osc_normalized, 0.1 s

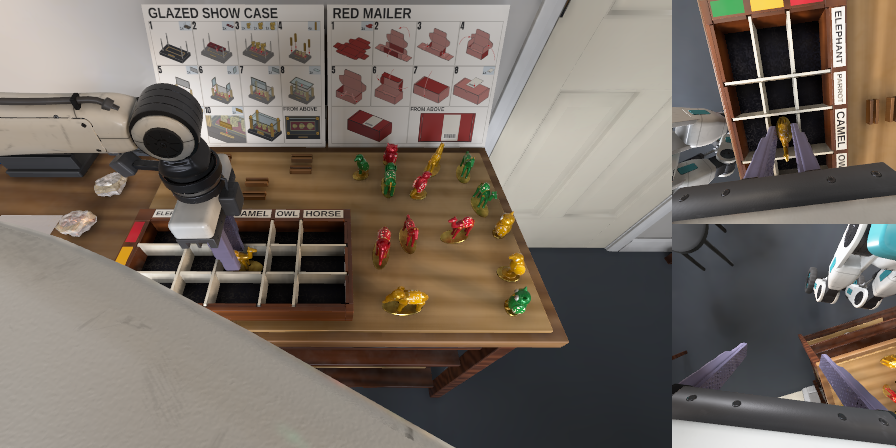R 332 -378 245, 0 0 -100, 0 100 0, 128. L 307 318 63, 0 0 -100, 88 48 0, 25. Base. Head 27 53. Camera 136 34 519, 54 28 -80, 46 -89 0

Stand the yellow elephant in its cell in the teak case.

[0.000, 0.000, 0.000, 0.000, 0.000, 0.000, -1.00, -0.001, -0.001, 0.073, 0.000, 0.000, 0.000, 0.61, 0.000, 0.000, 0.000, 0.000, 0.000]
